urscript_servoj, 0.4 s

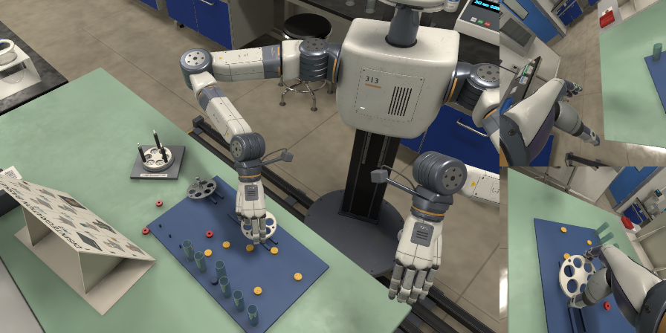R joints 86 71 -97 122 61 -50 38, 499 -246 71, 0 0 -100, 91 41 0, 91, tips 15 -5 124, 24 101 125, 6 101 126, -10 41 57, -21 40 52. L joints 80 30 -60 100 52 -98 56, 609 113 230, 0 0 -100, -100 0 0, 96, tips 15 12 123, 21 -106 124, 4 -106 125, -13 -107 122, -28 -104 102. Torso joints 628. Base. Camera 1084 14 1008, -61 -28 -74, -37 93 -6
servoj([1.4945, 1.2369, -1.6912, 2.1375, 1.0595, -0.8718, 0.6568]) # right
rq_move(13) # right
set_thumb([0.015, -0.005, 0.124]) # right
set_index([0.024, 0.101, 0.125]) # right
set_middle([0.006, 0.101, 0.126]) # right
set_ring([-0.010, 0.041, 0.057]) # right
set_little([-0.021, 0.040, 0.052]) # right
servoj([1.3963, 0.5315, -1.0430, 1.7445, 0.8998, -1.7035, 0.9776]) # left
rq_move(0) # left
set_thumb([0.015, 0.012, 0.123]) # left
set_index([0.021, -0.106, 0.124]) # left
set_middle([0.004, -0.106, 0.125]) # left
set_ring([-0.013, -0.107, 0.122]) # left
set_little([-0.028, -0.104, 0.102]) # left
set_torso([0.628])
set_base([0.000, 0.000, 0.0000])

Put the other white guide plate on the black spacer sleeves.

servoj([1.5265, 1.5679, -1.6274, 2.1630, 1.3146, -0.8658, 0.3359]) # right
rq_move(52) # right
set_thumb([0.016, 0.012, 0.126]) # right
set_index([0.023, 0.090, 0.127]) # right
set_middle([0.006, 0.094, 0.126]) # right
set_ring([-0.011, 0.043, 0.056]) # right
set_little([-0.022, 0.042, 0.051]) # right
set_base([0.000, 0.000, -0.0004])
